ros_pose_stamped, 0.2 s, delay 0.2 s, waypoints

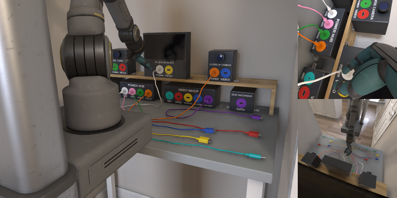R 567 119 194, 53 -42 -73, 61 79 -1, 9, tips 13 24 104, 13 55 105, 6 36 62. Base. Camera -379 -392 363, 84 46 -28, 47 -88 -3
pose: {position: {x: 0.5665, y: 0.1194, z: 0.1936}, orientation: {x: 0.300, y: 0.881, z: -0.124, w: 0.344}}
gripper: {position: 0.0095}
thumb: {thumb_x: 0.0129, thumb_y: 0.0236, thumb_z: 0.1045}
index: {index_x: 0.0126, index_y: 0.0552, index_z: 0.1053}
middle: {middle_x: 0.0057, middle_y: 0.0362, middle_z: 0.0623}
base: {forward: 0.0000, left: 0.0000, turn_left: 0.000}

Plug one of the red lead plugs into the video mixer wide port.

pose: {position: {x: 0.5383, y: 0.0024, z: 0.1836}, orientation: {x: 0.403, y: 0.839, z: -0.170, w: 0.324}}
gripper: {position: 0.0089}
thumb: {thumb_x: 0.0128, thumb_y: 0.0239, thumb_z: 0.1045}
index: {index_x: 0.0127, index_y: 0.0545, index_z: 0.1052}
base: {forward: 0.0000, left: -0.0001, turn_left: 0.000}
